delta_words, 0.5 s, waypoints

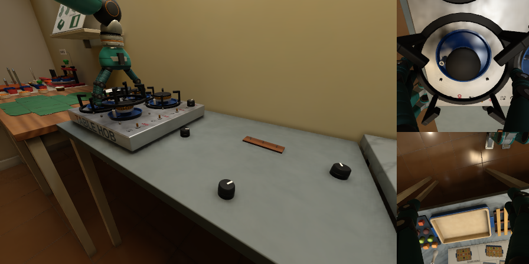R 399 -33 -308, 0 100 0, -71 0 71, 126, tips 0 -75 146, 12 74 147, -12 74 147. L -252 125 519, -2 100 -1, 64 2 77, 126, tips 0 80 143, 12 -78 144, -12 -78 144. Base. Head 45 26. Camera 241, 0 44 90, 100 0 0

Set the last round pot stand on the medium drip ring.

R right 0 L left 1 down 20 tipaway 0t500482506i500514505m500514505 E499500
